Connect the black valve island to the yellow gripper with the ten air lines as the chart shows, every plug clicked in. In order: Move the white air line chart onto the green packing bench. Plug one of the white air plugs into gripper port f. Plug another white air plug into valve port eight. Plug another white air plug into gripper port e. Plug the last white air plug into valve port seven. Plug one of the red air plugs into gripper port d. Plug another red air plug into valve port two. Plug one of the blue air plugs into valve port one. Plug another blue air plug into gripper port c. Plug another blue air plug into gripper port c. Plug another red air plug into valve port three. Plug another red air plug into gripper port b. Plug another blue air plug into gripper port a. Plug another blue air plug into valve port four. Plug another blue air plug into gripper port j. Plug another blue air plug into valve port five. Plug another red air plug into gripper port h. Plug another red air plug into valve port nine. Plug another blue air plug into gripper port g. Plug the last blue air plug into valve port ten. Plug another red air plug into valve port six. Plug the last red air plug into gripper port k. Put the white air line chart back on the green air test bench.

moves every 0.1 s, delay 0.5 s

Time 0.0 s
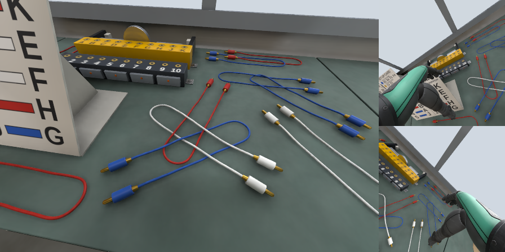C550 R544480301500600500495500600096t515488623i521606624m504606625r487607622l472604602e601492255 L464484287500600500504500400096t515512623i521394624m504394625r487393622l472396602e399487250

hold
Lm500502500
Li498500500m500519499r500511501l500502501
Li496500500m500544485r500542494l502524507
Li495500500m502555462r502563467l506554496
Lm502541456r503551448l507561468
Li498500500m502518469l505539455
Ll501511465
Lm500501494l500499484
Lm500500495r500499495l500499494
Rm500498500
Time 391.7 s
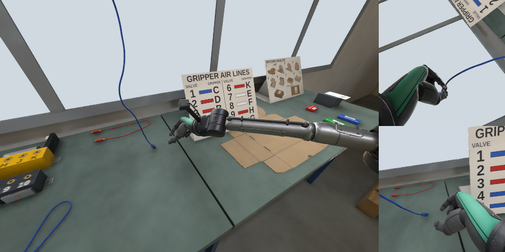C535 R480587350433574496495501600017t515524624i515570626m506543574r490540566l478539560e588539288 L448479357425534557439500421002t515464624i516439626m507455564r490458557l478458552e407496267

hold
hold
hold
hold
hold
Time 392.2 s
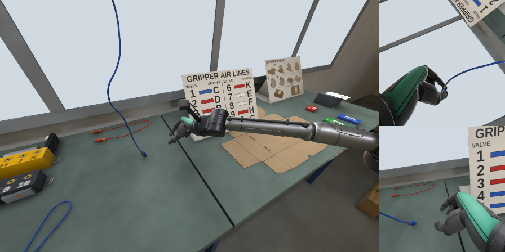C535 R480587350433574496495501600017t515524624i515570626m506543574r490540566l478539560e588539288 L448479357425534557439500421002t515464624i516439626m507455564r490458557l478458552e407496267

hold
hold
hold
hold
hold
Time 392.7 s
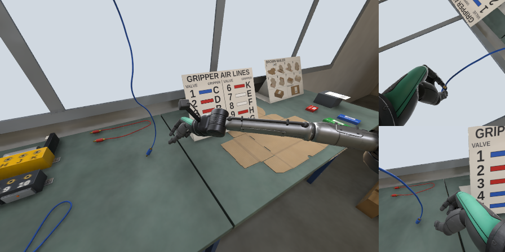C535 R480587350433574496495501600017t515524624i515570626m506543574r490540566l478539560e588539288 L448479357425534557439500421002t515464624i516439626m507455564r490458557l478458552e407496267

hold
hold
hold
hold
hold
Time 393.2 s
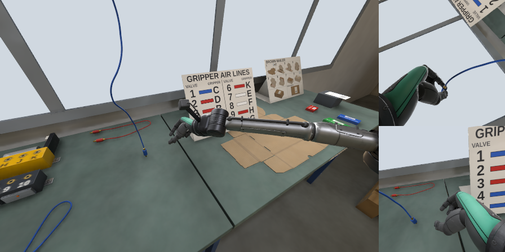C535 R480587350433574496495501600017t515524624i515570626m506543574r490540566l478539560e588539288 L448479357425534557439500421002t515464624i516439626m507455564r490458557l478458552e407496267

hold
hold
Lt502491497
hold
hold
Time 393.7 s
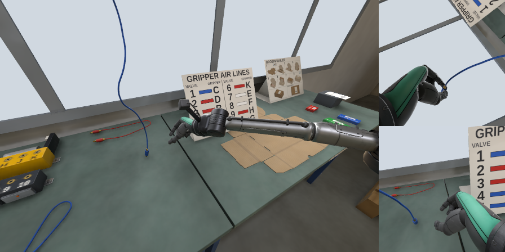C535 R480587350433574496495501600017t515524624i515570626m506543574r490540566l478539560e588539288 L448479357425534557439500421002t515464624i516439626m507455564r490458557l478458552e407496267

hold
hold
hold
hold
hold
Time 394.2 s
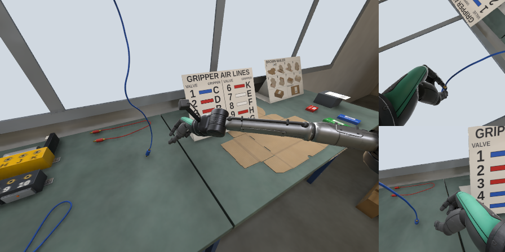C535 R480587350433574496495501600017t515524624i515570626m506543574r490540566l478539560e588539288 L448479357425534557439500421002t516464624i516439626m507455564r490458557l478458552e407496267

hold
hold
hold
hold
hold
